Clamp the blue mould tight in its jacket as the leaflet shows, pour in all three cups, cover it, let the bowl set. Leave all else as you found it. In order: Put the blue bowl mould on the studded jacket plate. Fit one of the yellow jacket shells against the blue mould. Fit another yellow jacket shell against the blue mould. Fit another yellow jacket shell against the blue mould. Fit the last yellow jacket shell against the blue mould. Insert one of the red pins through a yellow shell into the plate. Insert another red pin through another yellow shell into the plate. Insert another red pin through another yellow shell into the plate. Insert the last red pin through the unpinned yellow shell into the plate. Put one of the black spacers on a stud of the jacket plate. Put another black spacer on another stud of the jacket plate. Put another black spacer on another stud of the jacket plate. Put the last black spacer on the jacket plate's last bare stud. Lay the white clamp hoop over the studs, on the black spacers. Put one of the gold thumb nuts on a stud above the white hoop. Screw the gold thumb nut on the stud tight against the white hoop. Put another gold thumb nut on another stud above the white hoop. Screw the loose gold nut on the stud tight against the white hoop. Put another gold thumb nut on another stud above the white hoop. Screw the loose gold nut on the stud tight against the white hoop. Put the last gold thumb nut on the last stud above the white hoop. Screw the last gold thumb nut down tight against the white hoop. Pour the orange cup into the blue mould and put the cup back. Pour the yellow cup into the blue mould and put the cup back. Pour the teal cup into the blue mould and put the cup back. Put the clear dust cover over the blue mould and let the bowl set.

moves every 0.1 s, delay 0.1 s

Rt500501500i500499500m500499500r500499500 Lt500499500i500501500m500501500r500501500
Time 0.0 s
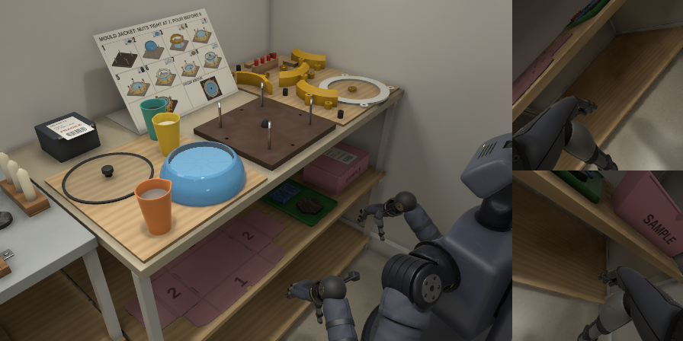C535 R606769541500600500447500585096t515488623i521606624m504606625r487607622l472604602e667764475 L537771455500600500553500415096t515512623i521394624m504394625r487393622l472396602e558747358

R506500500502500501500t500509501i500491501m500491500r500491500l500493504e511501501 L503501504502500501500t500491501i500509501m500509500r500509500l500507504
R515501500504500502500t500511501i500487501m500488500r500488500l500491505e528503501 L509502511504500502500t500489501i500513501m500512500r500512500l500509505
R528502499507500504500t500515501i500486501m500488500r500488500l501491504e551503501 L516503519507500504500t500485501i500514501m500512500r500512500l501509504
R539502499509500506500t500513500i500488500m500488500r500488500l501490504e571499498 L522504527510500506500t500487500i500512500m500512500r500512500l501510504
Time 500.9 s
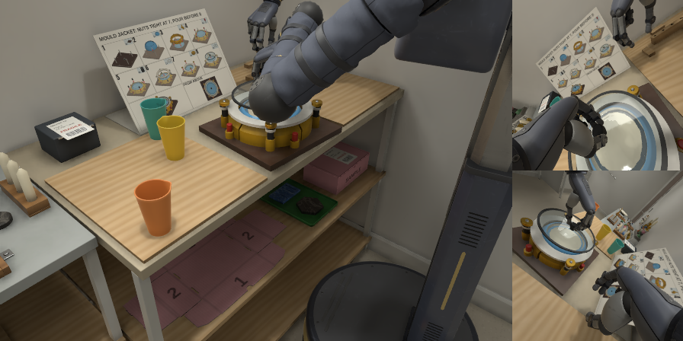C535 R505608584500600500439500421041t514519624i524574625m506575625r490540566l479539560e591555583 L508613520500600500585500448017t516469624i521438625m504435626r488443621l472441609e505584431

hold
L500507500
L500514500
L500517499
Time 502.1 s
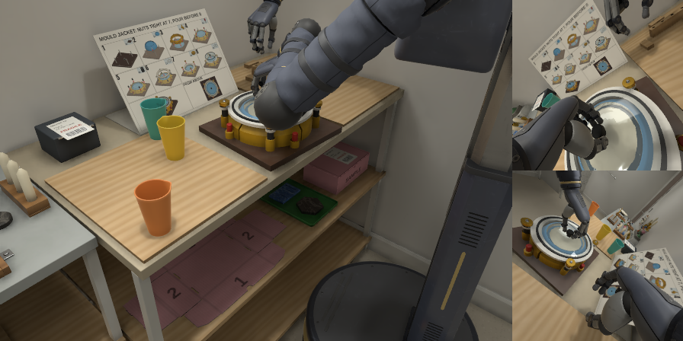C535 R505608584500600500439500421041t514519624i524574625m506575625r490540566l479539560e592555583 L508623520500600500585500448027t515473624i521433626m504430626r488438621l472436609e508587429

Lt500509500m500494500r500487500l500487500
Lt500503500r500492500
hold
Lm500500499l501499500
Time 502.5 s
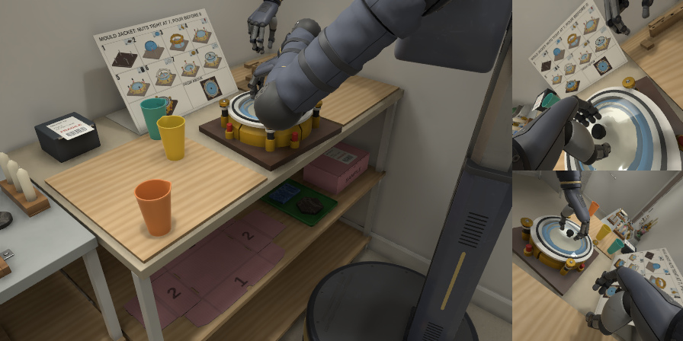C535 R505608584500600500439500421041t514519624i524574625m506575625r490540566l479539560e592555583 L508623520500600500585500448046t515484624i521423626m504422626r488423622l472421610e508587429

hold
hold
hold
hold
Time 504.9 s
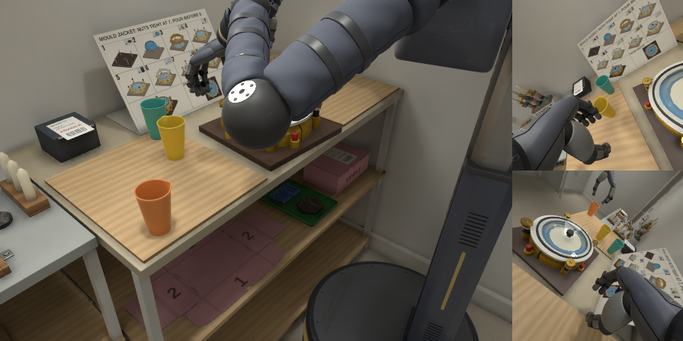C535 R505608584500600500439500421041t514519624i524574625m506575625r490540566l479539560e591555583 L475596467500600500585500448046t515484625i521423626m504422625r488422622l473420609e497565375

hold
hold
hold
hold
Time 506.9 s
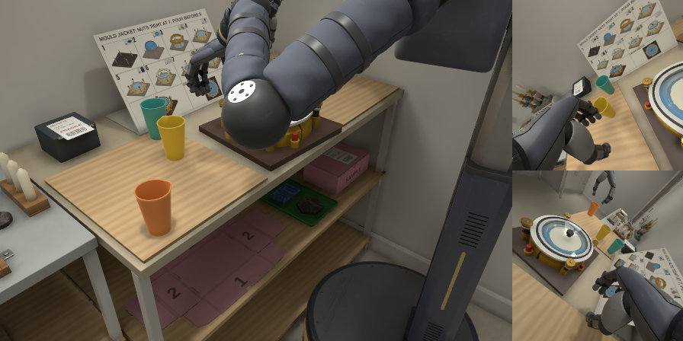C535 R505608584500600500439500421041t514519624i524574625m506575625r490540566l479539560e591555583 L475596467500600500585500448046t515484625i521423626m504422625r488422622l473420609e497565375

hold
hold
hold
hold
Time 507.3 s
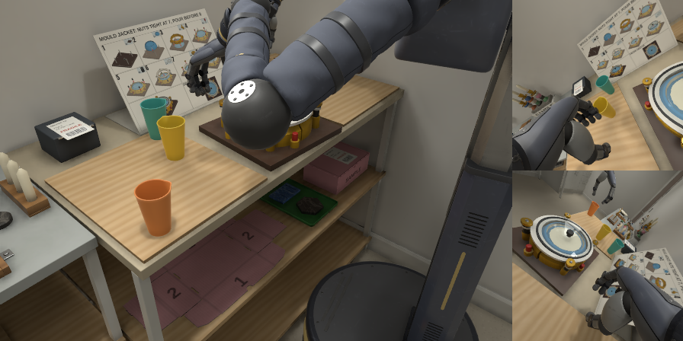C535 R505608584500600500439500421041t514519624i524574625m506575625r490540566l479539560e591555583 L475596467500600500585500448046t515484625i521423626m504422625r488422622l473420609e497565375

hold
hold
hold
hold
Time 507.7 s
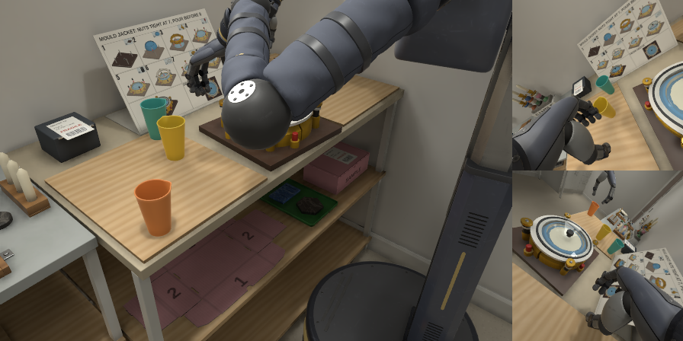C535 R505608584500600500439500421041t514519624i524574625m506575625r490540566l479539560e591555583 L475596467500600500585500448046t515484625i521423626m504422625r488422622l473420609e497565375

hold
hold
hold
hold
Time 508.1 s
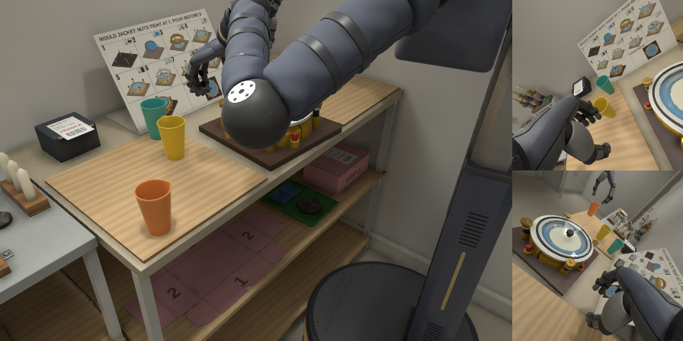C535 R505608584500600500439500421041t514519624i524574625m506575625r490540566l479539560e591555583 L475596467500600500585500448046t515484625i521423626m504422625r488422622l473420609e497565375

hold
hold
hold
hold
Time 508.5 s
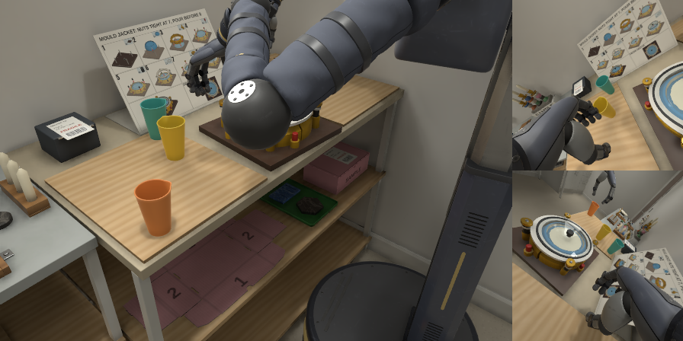C535 R505608584500600500439500421041t514519624i524574625m506575625r490540566l479539560e591555583 L475596467500600500585500448046t515484625i521423626m504422625r488422622l473420609e497565375

hold
hold
hold
hold
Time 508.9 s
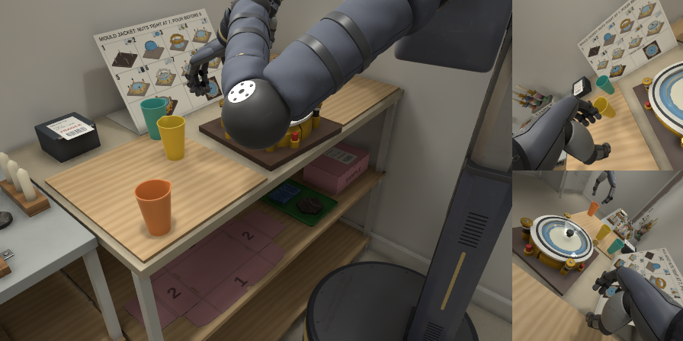C535 R505608584500600500439500421041t514519624i524574625m506575625r490540566l479539560e591555583 L475596467500600500585500448046t515484625i521423626m504422625r488422622l473420609e497565375

hold
hold
hold
hold
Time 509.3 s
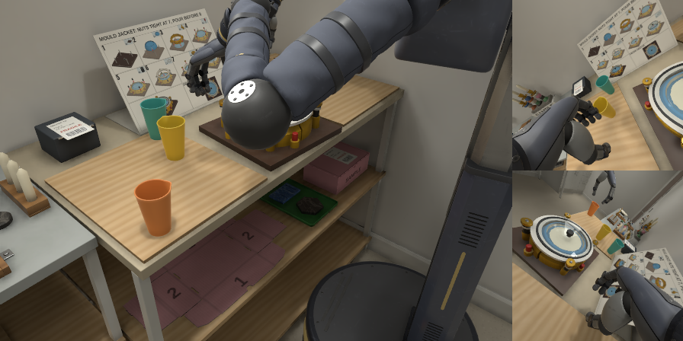C535 R505608584500600500439500421041t514519624i524574625m506575625r490540566l479539560e591555583 L475596467500600500585500448046t515484625i521423626m504422625r488422622l473420609e497565375

hold
hold
hold
hold
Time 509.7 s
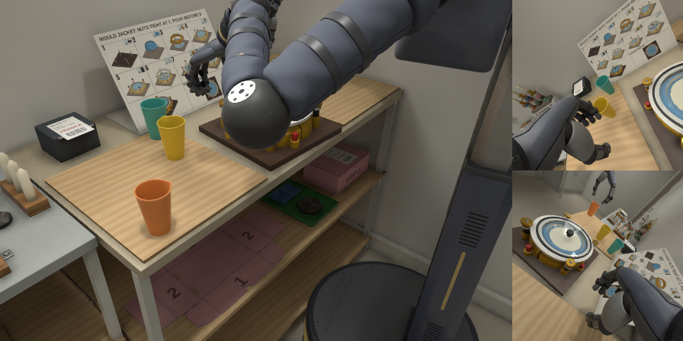C535 R505608584500600500439500421041t514519624i524574625m506575625r490540566l479539560e591555583 L475596467500600500585500448046t515484625i521423626m504422625r488422622l473420609e497565375

hold
hold
hold
hold
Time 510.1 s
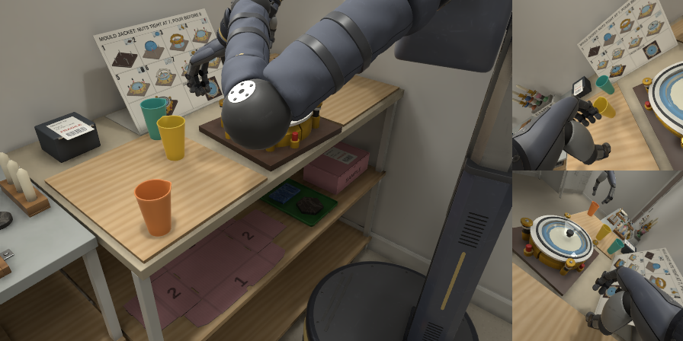C535 R505608584500600500439500421041t514519624i524574625m506575625r490540566l479539560e591555583 L475596467500600500585500448046t515484625i521423626m504422625r488422622l473420609e497565375

hold
hold
hold
hold
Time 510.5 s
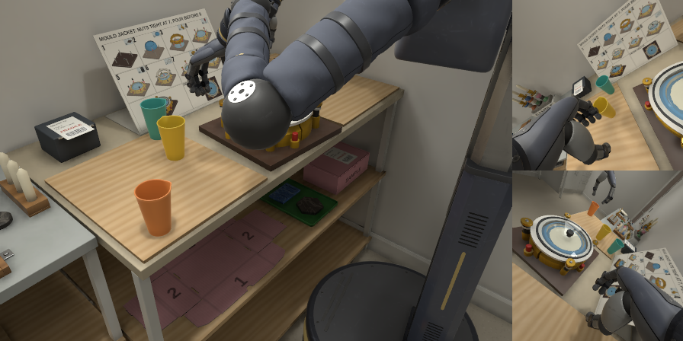C535 R505608584500600500439500421041t514519624i524574625m506575625r490540566l479539560e591555583 L475596467500600500585500448046t515484625i521423626m504422625r488422622l473420609e497565375

hold
hold
hold
hold
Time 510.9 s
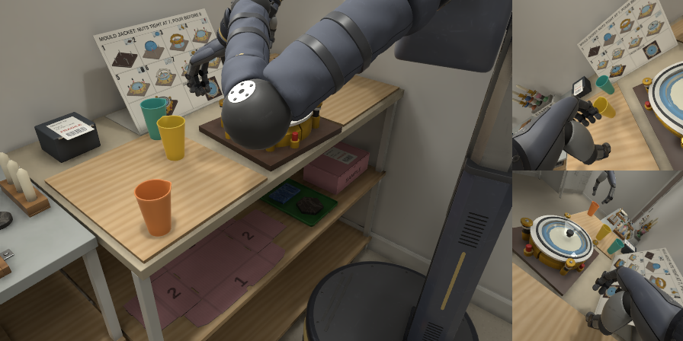C535 R505608584500600500439500421041t514519624i524574625m506575625r490540566l479539560e591555583 L475596467500600500585500448046t515484625i521423626m504422625r488422622l473420609e497565375

hold
hold
hold
hold
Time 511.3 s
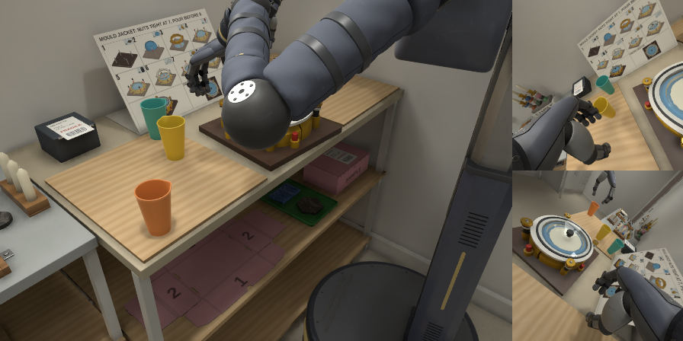C535 R505608584500600500439500421041t514519624i524574625m506575625r490540566l479539560e591555583 L475596467500600500585500448046t515484625i521423626m504422625r488422622l473420609e497565375

hold
hold
hold
hold
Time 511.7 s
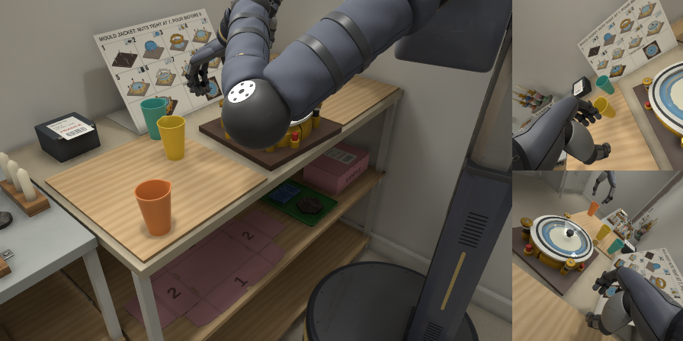C535 R505608584500600500439500421041t514519624i524574625m506575625r490540566l479539560e591555583 L475596467500600500585500448046t515484625i521423626m504422625r488422622l473420609e497565375

hold
hold
hold
hold
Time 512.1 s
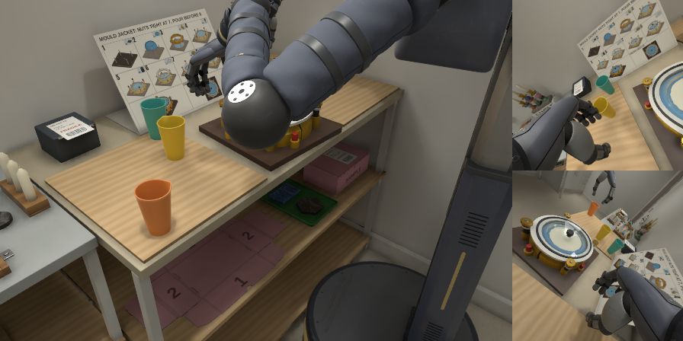C535 R505608584500600500439500421041t514519624i524574625m506575625r490540566l479539560e591555583 L475596467500600500585500448046t515484625i521423626m504422625r488422622l473420609e497565375

hold
hold
hold
hold
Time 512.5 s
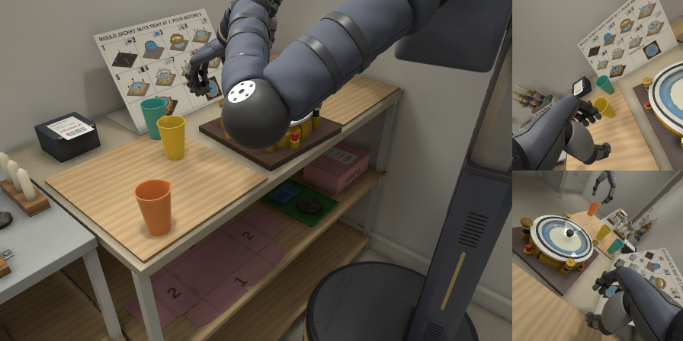C535 R505608584500600500439500421041t514519624i524574625m506575625r490540566l479539560e591555583 L475596467500600500585500448046t515484625i521423626m504422625r488422622l473420609e497565375

hold
hold
hold
hold
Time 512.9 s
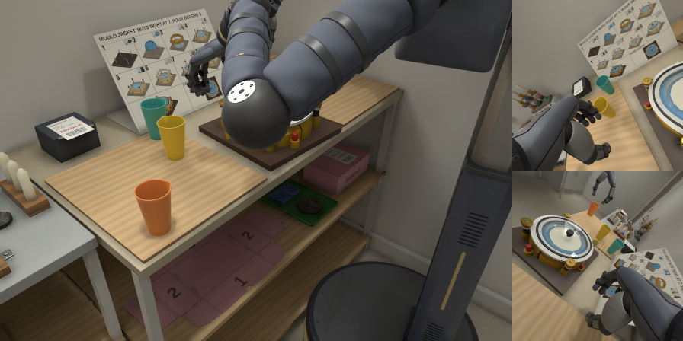C535 R505608584500600500439500421041t514519624i524574625m506575625r490540566l479539560e591555583 L475596467500600500585500448046t515484625i521423626m504422625r488422622l473420609e497565375

hold
hold
hold
hold
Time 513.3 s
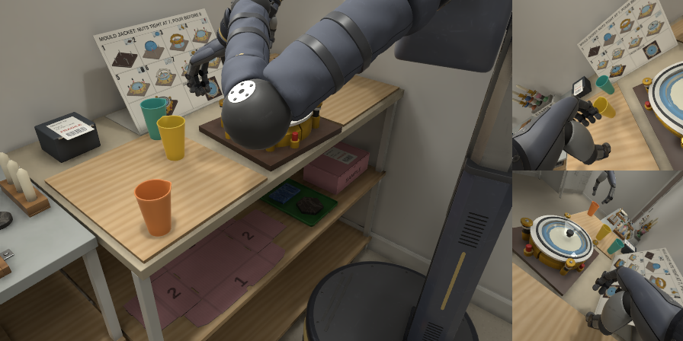C535 R505608584500600500439500421041t514519624i524574625m506575625r490540566l479539560e591555583 L475596467500600500585500448046t515484625i521423626m504422625r488422622l473420609e497565375

hold
hold
hold
hold
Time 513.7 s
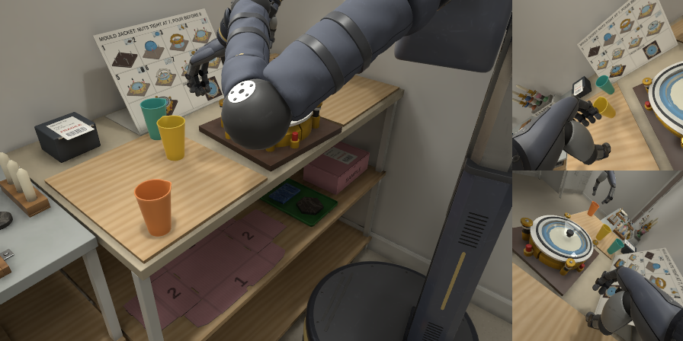C535 R505608584500600500439500421041t514519624i524574625m506575625r490540566l479539560e591555583 L475596467500600500585500448046t515484625i521423626m504422625r488422622l473420609e497565375

hold
hold
hold
hold
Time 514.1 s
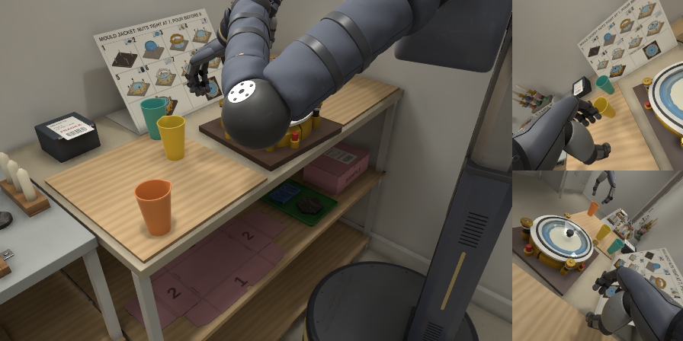C535 R505608584500600500439500421041t514519624i524574625m506575625r490540566l479539560e591555583 L475596467500600500585500448046t515484625i521423626m504422625r488422622l473420609e497565375

hold
hold
hold
hold
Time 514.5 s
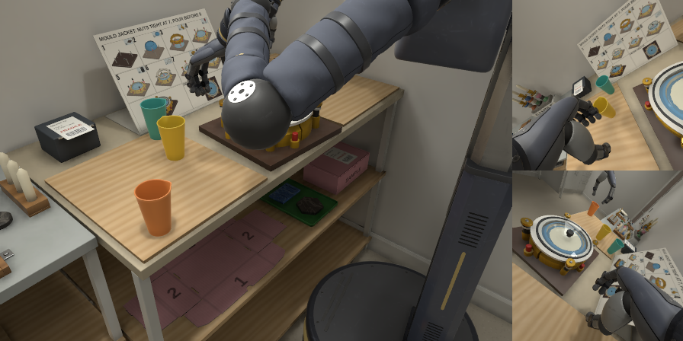C535 R505608584500600500439500421041t514519624i524574625m506575625r490540566l479539560e591555583 L475596467500600500585500448046t515484625i521423626m504422625r488422622l473420609e497565375

hold
hold
hold
hold
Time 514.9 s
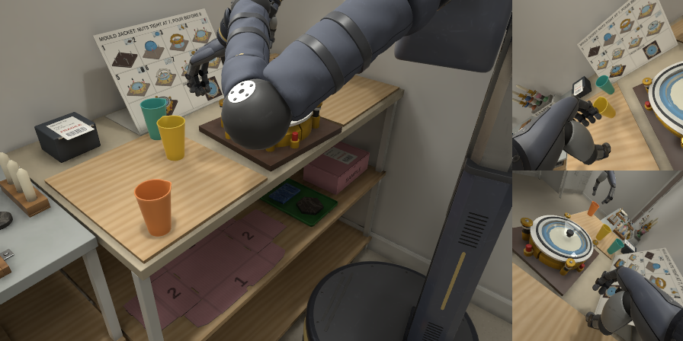C535 R505608584500600500439500421041t514519624i524574625m506575625r490540566l479539560e591555583 L475596467500600500585500448046t515484625i521423626m504422625r488422622l473420609e497565375

hold
hold
hold
hold
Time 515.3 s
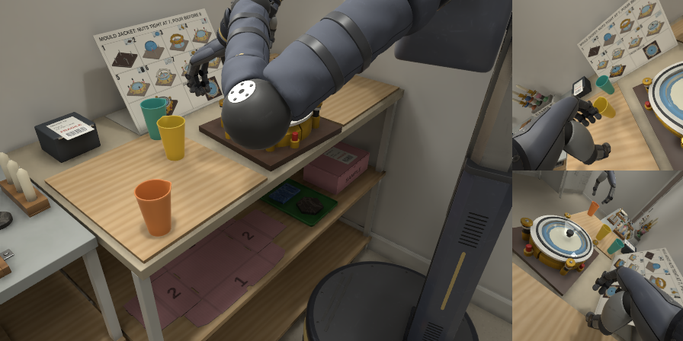C535 R505608584500600500439500421041t514519624i524574625m506575625r490540566l479539560e591555583 L475596467500600500585500448046t515484625i521423626m504422625r488422622l473420609e497565375

hold
hold
hold
hold
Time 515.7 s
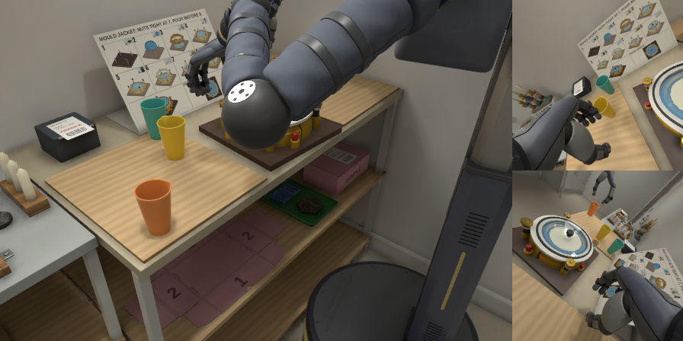C535 R505608584500600500439500421041t514519624i524574625m506575625r490540566l479539560e591555583 L475596467500600500585500448046t515484625i521423626m504422625r488422622l473420609e497565375

hold
hold
hold
hold
